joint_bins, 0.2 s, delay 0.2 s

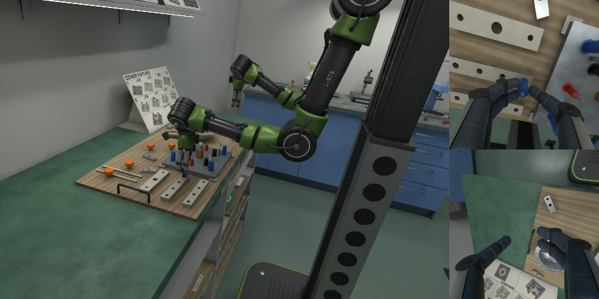R joints -3 -2 117 -58 -93 -117, 468 -338 204, 9 -33 -94, -24 91 -34, 42, tips 0 -30 145, 12 29 147, -12 29 147. L joints 1 3 94 40 -90 101, 496 160 65, -1 0 -100, 17 -99 0, 13, tips 0 15 145, 12 -15 146, -12 -14 147. Torso joints 774. Base. Camera 142 983 560, 23 -88 -41, -94 -31 12

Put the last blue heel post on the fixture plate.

128 128 128 128 128 128 85 128 128 128 128 128 128 128 128 128 128 128 134 128 123 132 0 128 124 126 128 131 127 128 131 126 128 128 128 128
